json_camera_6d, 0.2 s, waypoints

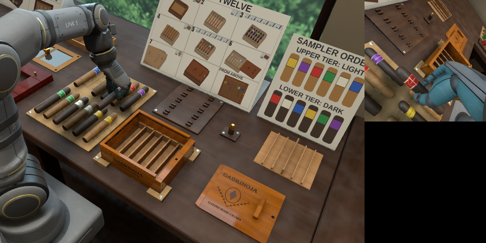R -183 -74 864, -35 53 77, 77 63 -8, 8, tips 13 25 104, 13 53 105, 5 37 53. Base. Camera 656, 8 -70 -71
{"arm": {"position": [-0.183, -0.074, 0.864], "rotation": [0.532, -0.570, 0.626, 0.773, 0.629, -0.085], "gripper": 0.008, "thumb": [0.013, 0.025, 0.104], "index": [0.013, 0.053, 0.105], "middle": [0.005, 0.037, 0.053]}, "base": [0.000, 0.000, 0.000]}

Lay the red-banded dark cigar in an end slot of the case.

{"arm": {"position": [-0.152, -0.035, 0.818], "rotation": [0.532, -0.569, 0.627, 0.722, 0.692, 0.016], "gripper": 0.000, "thumb": [0.013, 0.035, 0.101], "index": [0.014, 0.043, 0.102], "middle": [0.005, 0.038, 0.053]}, "base": [0.000, 0.000, 0.000]}
